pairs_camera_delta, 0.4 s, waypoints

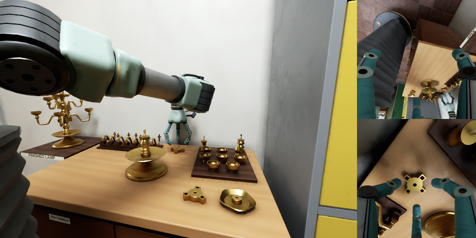R -2 102 803, 2 99 16, -2 16 -99, 67, tips 0 -42 147, 36 20 147, -36 21 147. L -633 -26 479, 33 93 16, -46 1 89, 142, tips 0 82 147, 71 -41 147, -71 -41 147. Base. Camera 1198, -2 -98 -18

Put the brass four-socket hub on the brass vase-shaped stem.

R: position x=+6 y=+31 z=+14 rotation rx=+1.3 ry=-1.4 rz=-0.8 grip=+1 thumb thumb_x=+0 thumb_y=+0 thumb_z=+0 index index_x=+1 index_y=+0 index_z=+0 middle middle_x=+0 middle_y=+0 middle_z=+0 | L: position x=+0 y=+0 z=-1 rotation rx=+0.0 ry=+0.0 rz=-0.1 | base forward=+0 left=+0 turn_left=+0.0
